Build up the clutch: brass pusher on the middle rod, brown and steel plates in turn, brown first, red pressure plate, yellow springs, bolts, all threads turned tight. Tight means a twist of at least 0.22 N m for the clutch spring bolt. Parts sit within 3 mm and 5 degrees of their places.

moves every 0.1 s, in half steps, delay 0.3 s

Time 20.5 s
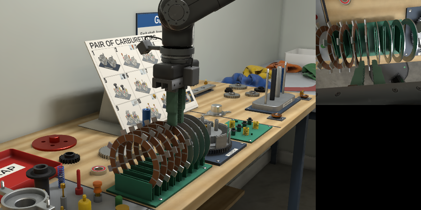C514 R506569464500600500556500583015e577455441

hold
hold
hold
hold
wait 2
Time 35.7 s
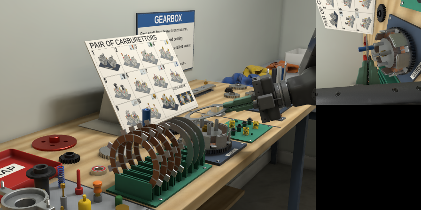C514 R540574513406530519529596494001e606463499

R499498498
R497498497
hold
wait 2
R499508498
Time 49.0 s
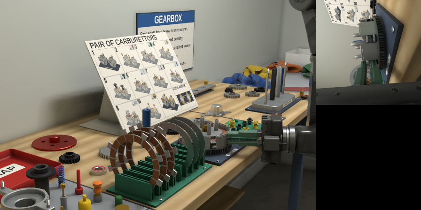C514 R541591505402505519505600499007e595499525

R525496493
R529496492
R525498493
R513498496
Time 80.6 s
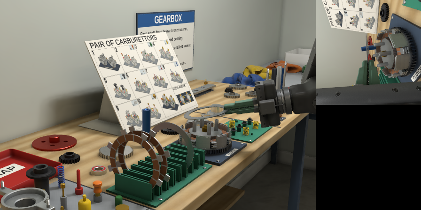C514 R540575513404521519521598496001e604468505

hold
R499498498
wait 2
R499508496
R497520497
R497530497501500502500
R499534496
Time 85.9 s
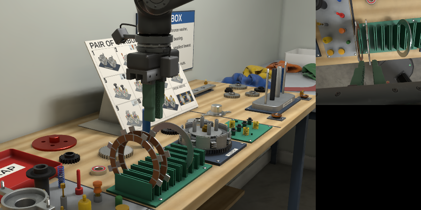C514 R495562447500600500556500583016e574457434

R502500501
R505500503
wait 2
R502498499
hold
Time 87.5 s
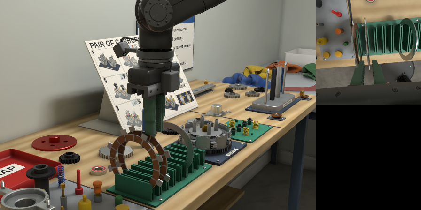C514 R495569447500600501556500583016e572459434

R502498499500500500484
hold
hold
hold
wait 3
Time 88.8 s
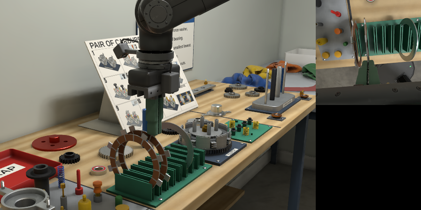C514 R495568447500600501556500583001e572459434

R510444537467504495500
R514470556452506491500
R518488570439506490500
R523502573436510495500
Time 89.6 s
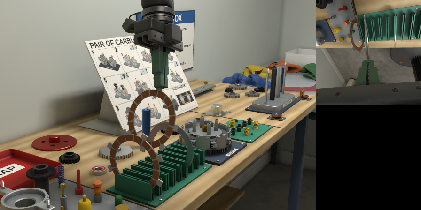C514 R499549463504589454562534571001e574459453

R549520540458538535500
R548522530467542537500
R546520522476546538500
R544520515486550537500
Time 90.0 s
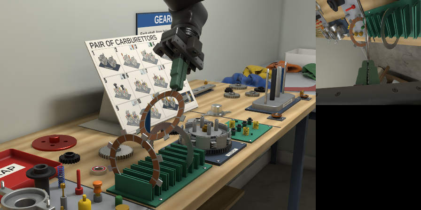C514 R508553476480562424563567539001e579461472

R541518507494554537500
R540518503500556535500
R537520506501556533500
R538522518506556527500
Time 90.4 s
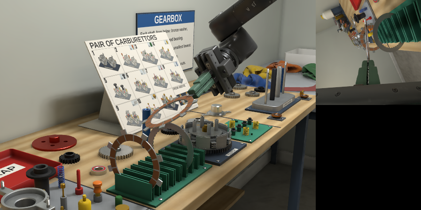C514 R517558481439535429547588504001e589460482

R543526534509554523500
R548526551513552517500
R552528564516550512500
R553530570517548508500
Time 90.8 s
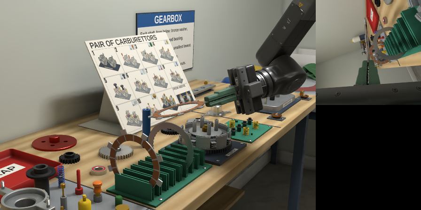C514 R525562483412519457525596490001e595461489

R549532569514546506500
R536532552512534505500
R521530531507520502500
R508522512502510501500
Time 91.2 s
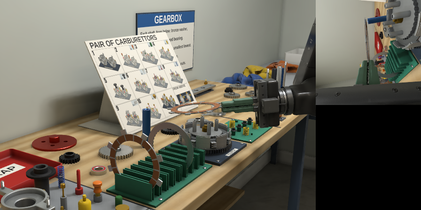C514 R537569497400510501510599494001e600469504

R502512501
hold
R499500498
hold
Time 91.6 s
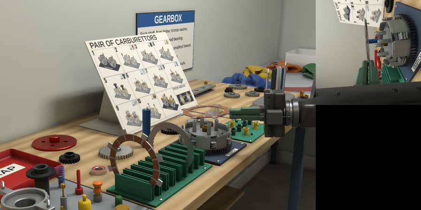C514 R542575505402507519507600498001e601479514

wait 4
R499498496
hold
hold
R501500498502500501500
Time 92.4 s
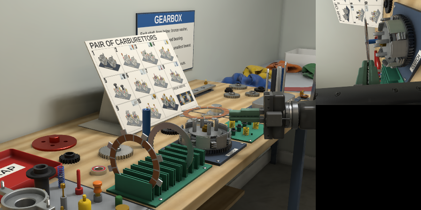C514 R542576505402507519507600498001e600480515

hold
R499504498
R499512498
R501524498
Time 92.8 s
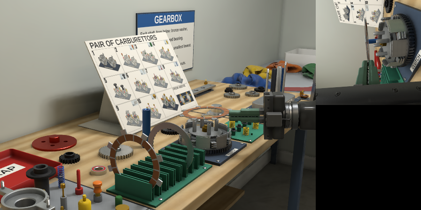C514 R542576505402507519507600499001e600480515

R501536498
R501540498501500502500
R499536498
R499526498
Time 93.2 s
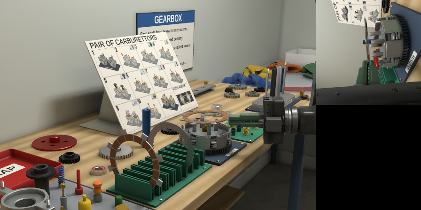C514 R542580505402506519506600499001e599484517

R501518498
R501512498500500500510
R500504500500500500507
hold
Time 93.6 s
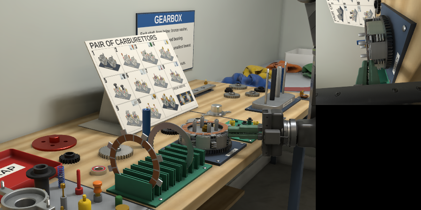C514 R542587505402506520505600499001e596494522

hold
R501500498
hold
hold
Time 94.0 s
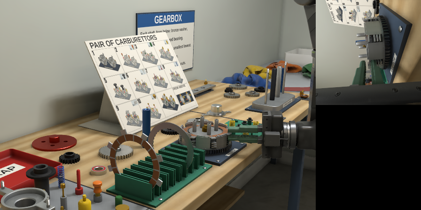C514 R542588505402506520505600499008e596496523

hold
R507498496
R519496495
R529496494
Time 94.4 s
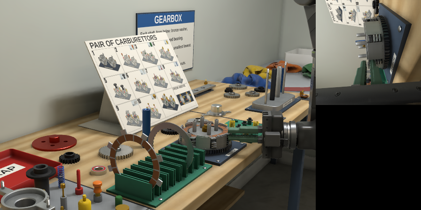C514 R542588505402506520506600499007e596496523

R529498492
R519498495
R508498498
hold
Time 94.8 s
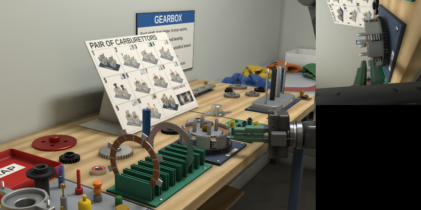C514 R545588504402506520506600499007e599496525

hold
R499486496
R498470494498496499500
R491460484493482491500
R483460476490466486509
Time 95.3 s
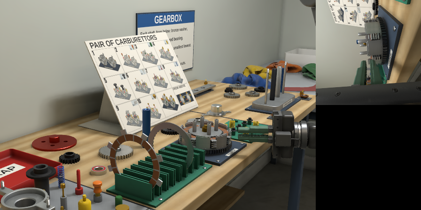C514 R548588504402506520506600499007e601497526

R476472467484452480500
R473484462480444474500
R472488460482440472500
R476488459482440472500
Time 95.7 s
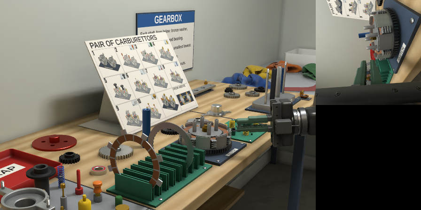C514 R546580501401511506511599495007e603481517

R478488459482442472500
R478488459484442471500
R478486460493446469500
R479488462505452465500
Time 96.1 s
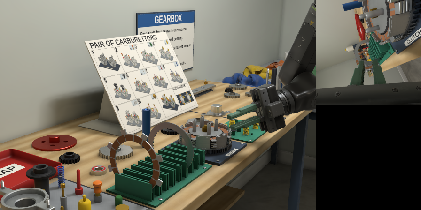C514 R540577493412528461533594491016e599468501

R479488464518456462500
R478488467530460460500
R477488469539462462500
R476490474541464463500
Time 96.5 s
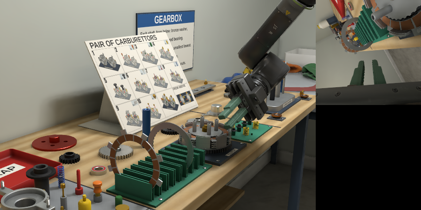C514 R535575485443543430556583505016e590464491

R474488476545468468500
R473486477549474476500
R469484478553480489500
R461482480557484502500
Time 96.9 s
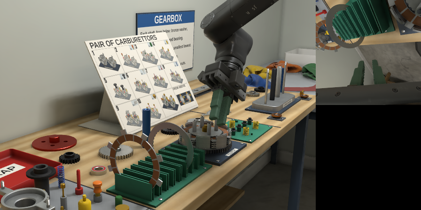C514 R530572479481573434570557542016e584458473

R459482480559486516500
R455480480561490524500
R456480484560492527500
R456486485553492526500
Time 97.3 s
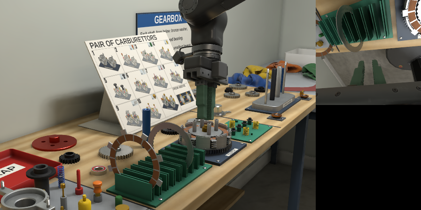C514 R522569474497594466566527570016e584453456

R468500490537494521500
R480514495522496510500
R490516503510498505500
R499510502
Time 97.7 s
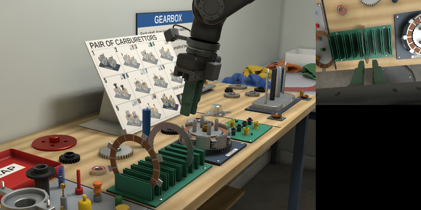C514 R512566470480598508557505582016e590448442

R502504501
hold
hold
hold
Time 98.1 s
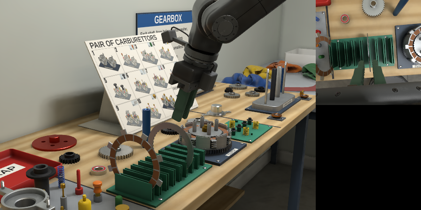C514 R508568470475595517555500583016e588449440

hold
hold
R504498501
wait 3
R501504502
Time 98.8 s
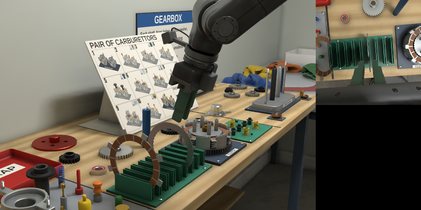C514 R509568470475595517555500583016e587449440

R499512502
R495522504
R493530506
R495526505
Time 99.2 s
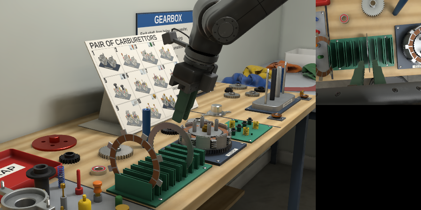C514 R508569471475595517555500583016e587449440

R499516504
R501506502
hold
hold
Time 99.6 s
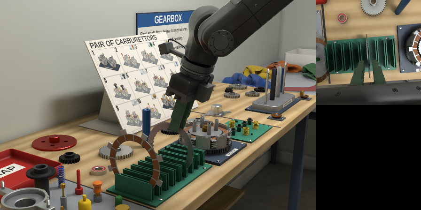C514 R507575472475595517555500583016e582452441

R504498499500502500484
hold
R502498499500500500500
hold
hold
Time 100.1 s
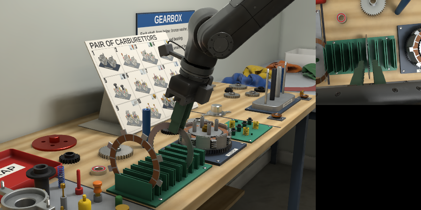C514 R507575472475595517556500583016e581453441

hold
R502482499
R502460499
R502434499498502499500
R502420506490506495500
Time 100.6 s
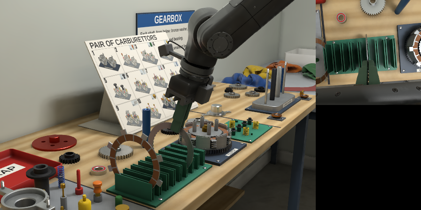C514 R507575472475595517556500583001e581453441

R508434529470514488500
R517462553450522485500
R527486571437526489500
R535500579435526498500
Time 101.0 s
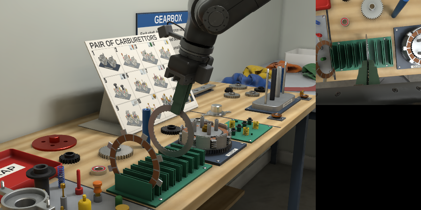C514 R507563472477596514557502582001e589449441

R541504580438528509500
R546506572445532520500
R552510564455534532500
R553512556463538540500
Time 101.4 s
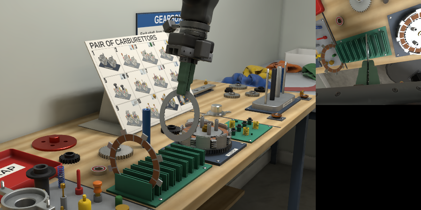C514 R512559486483596476572529564001e587452457

R553514547471540544500
R551516541480542545500
R547516534490546545500
R543516527498548542500
